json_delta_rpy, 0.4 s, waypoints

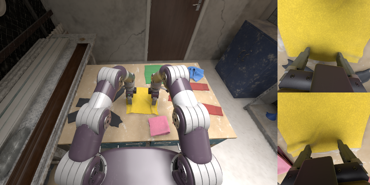R 540 -114 849, 0 0 -100, 100 -4 0, 82. L 551 62 845, 0 0 -100, -100 4 0, 82. Base. Head 0 52. Camera 19 0 1598, 61 0 -79, 0 -100 0

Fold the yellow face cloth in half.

{"right": {"position": {"x": -0.4, "y": -0.5, "z": -13.9}, "rotation": {"roll": 0.0, "pitch": -0.1, "yaw": 0.0}}, "left": {"position": {"x": -0.3, "y": -0.3, "z": -13.9}, "rotation": {"roll": 0.0, "pitch": -0.1, "yaw": 0.1}}}
